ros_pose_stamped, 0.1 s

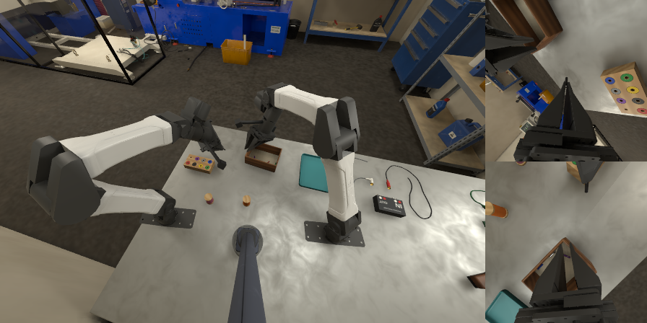R 343 30 87, -28 33 -90, 78 63 -1, 14. L 316 131 108, 54 -28 -80, -34 80 -50, 4. Camera -89 7 633, 55 6 -83, 10 -100 0
right_pose: {position: {x: 0.3425, y: 0.0296, z: 0.0874}, orientation: {x: -0.421, y: -0.880, z: -0.090, w: 0.201}}
right_gripper: {position: 0.0137}
left_pose: {position: {x: 0.3162, y: 0.1309, z: 0.1078}, orientation: {x: -0.238, y: 0.917, z: -0.212, w: 0.238}}
left_gripper: {position: 0.0037}

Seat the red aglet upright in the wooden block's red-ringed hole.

right_pose: {position: {x: 0.3450, y: -0.0077, z: 0.0678}, orientation: {x: -0.403, y: -0.908, z: -0.036, w: 0.108}}
left_pose: {position: {x: 0.3059, y: 0.1756, z: 0.0940}, orientation: {x: -0.131, y: 0.953, z: -0.135, w: 0.238}}
left_gripper: {position: 0.0000}
